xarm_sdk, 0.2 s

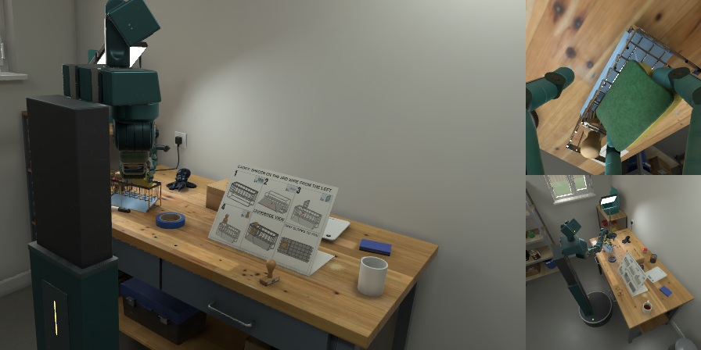R 496 446 133, 6 5 -100, -98 -20 -7, 94, tips 0 -56 153, 48 28 152, -48 28 152. Base. Camera -717 -979 704, 79 54 -28, 58 -81 7
arm.set_servo_cartesian([495.7, 446.4, 132.9, -176.3, 2.3, -78.1])
arm.set_gripper_position(543)
arm.move_thumb(0.0, -55.7, 152.6)
arm.move_index(47.9, 27.7, 152.2)
arm.move_middle(-48.0, 27.7, 152.2)
base.move(0.0, 0.0, 0.0)

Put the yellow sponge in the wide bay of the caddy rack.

arm.set_servo_cartesian([495.9, 446.9, 108.5, -176.2, 2.4, -78.1])
arm.set_gripper_position(456)
arm.move_index(44.4, 26.0, 152.0)
arm.move_middle(-44.8, 25.6, 152.0)
